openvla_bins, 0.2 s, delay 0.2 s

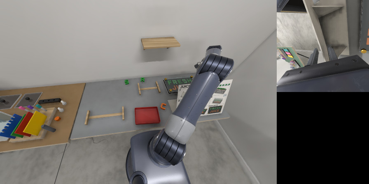R 495 -54 677, 7 92 38, -13 -37 92, 34. Base. Head -8 52. Camera 749, 0 -61 -79

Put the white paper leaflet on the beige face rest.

128 128 128 128 128 128 4 128 128 128 128 128
